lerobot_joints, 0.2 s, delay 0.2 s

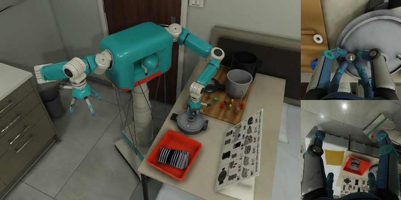R joints 54 104 -22 102 -66 116 114, 320 -495 450, 0 0 -100, 0 100 0, 126, tips 0 -73 123, 72 0 123, 0 72 123, -72 0 123. L joints 62 39 -76 100 -110 80 56, 418 143 56, 0 0 -100, 96 -28 0, 26, tips 0 20 123, 19 0 123, 0 -19 123, -19 0 123. Torso joints 495. Base. Camera 1149 -697 1239, -59 40 -70, 59 81 -3
{"right_j1.pos": 54.3, "right_j2.pos": 104.5, "right_j3.pos": -21.8, "right_j4.pos": 102.0, "right_j5.pos": -66.0, "right_j6.pos": 115.6, "right_j7.pos": 114.4, "right_grip.pos": 100, "right_thumb_x.pos": 0.0, "right_thumb_y.pos": -72.6, "right_thumb_z.pos": 123.2, "right_index_x.pos": 72.4, "right_index_y.pos": 0.0, "right_index_z.pos": 123.3, "right_middle_x.pos": 0.0, "right_middle_y.pos": 72.4, "right_middle_z.pos": 123.3, "right_ring_x.pos": -72.4, "right_ring_y.pos": 0.0, "right_ring_z.pos": 123.3, "left_j1.pos": 62.4, "left_j2.pos": 39.2, "left_j3.pos": -76.1, "left_j4.pos": 99.6, "left_j5.pos": -110.4, "left_j6.pos": 79.9, "left_j7.pos": 56.5, "left_grip.pos": 21, "left_thumb_x.pos": 0.0, "left_thumb_y.pos": 19.9, "left_thumb_z.pos": 123.3, "left_index_x.pos": 19.4, "left_index_y.pos": 0.0, "left_index_z.pos": 122.8, "left_middle_x.pos": 0.0, "left_middle_y.pos": -19.4, "left_middle_z.pos": 122.7, "left_ring_x.pos": -18.8, "left_ring_y.pos": 0.0, "left_ring_z.pos": 122.8, "t1.pos": 495.1, "forward.pos": 0.0, "left.pos": 0.0, "turn_left.pos": 0.0}

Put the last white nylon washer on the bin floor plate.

{"right_j1.pos": 54.3, "right_j2.pos": 104.5, "right_j3.pos": -21.8, "right_j4.pos": 102.0, "right_j5.pos": -66.0, "right_j6.pos": 115.6, "right_j7.pos": 114.4, "right_grip.pos": 100, "right_thumb_x.pos": 0.0, "right_thumb_y.pos": -72.5, "right_thumb_z.pos": 123.2, "right_index_x.pos": 72.3, "right_index_y.pos": 0.0, "right_index_z.pos": 123.3, "right_middle_x.pos": 0.0, "right_middle_y.pos": 72.3, "right_middle_z.pos": 123.3, "right_ring_x.pos": -72.3, "right_ring_y.pos": 0.0, "right_ring_z.pos": 123.3, "left_j1.pos": 62.9, "left_j2.pos": 39.5, "left_j3.pos": -75.7, "left_j4.pos": 100.1, "left_j5.pos": -109.8, "left_j6.pos": 80.5, "left_j7.pos": 56.6, "left_grip.pos": 23, "left_thumb_x.pos": 0.0, "left_thumb_y.pos": 21.3, "left_thumb_z.pos": 123.6, "left_index_x.pos": 21.5, "left_index_y.pos": 0.0, "left_index_z.pos": 123.3, "left_middle_x.pos": 0.0, "left_middle_y.pos": -21.4, "left_middle_z.pos": 123.1, "left_ring_x.pos": -21.9, "left_ring_y.pos": 0.0, "left_ring_z.pos": 122.7, "t1.pos": 495.1, "forward.pos": 0.0, "left.pos": 0.0, "turn_left.pos": 0.0}
